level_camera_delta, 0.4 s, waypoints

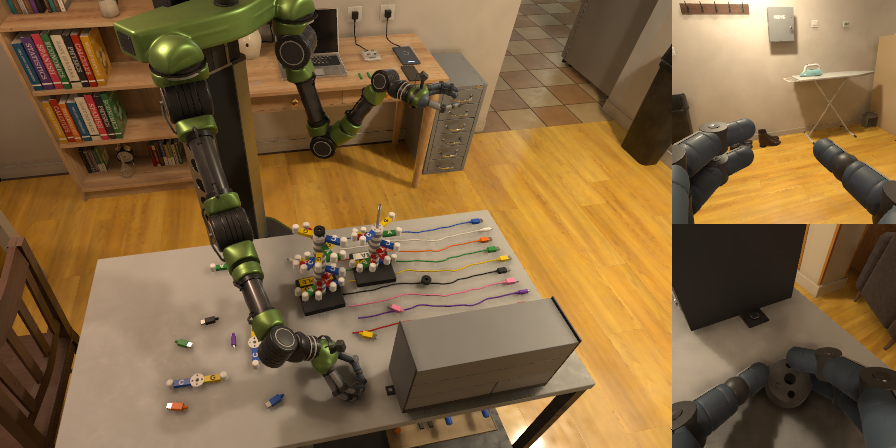R 79 1059 479, 75 50 -43, -38 -22 -90, 19, tips 0 -19 143, 12 10 143, -12 25 147. L 399 737 1294, 100 2 -5, -5 14 -99, 43, tips 0 31 145, 12 -30 146, -12 -30 146. Base. Camera 1837, 2 72 70, 100 -2 0

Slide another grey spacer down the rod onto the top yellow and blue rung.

R500459501500502500491t500499501i500508503m500491498 L500500500500500500501t500500500i500500500m500501500 B500500500
